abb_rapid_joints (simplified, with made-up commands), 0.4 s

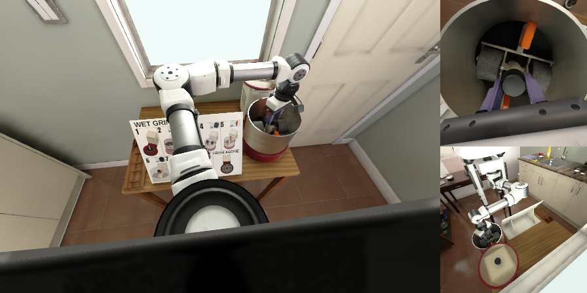R joints -18 97 90 104 82 88 65, 647 -283 952, -1 -1 -100, -48 88 0, 41. Torso joints 654. Base. Head -6 58. Camera 238 -8 1431, 52 -6 -85, -11 -99 0
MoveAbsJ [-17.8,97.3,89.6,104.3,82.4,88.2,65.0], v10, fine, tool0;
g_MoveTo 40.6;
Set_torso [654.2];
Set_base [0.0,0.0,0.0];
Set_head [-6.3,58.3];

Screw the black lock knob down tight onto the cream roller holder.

MoveAbsJ [-17.8,95.7,88.3,104.3,84.0,90.2,115.9], v20, fine, tool0;
g_MoveTo 1.4;
Set_base [0.0,-0.1,0.0];
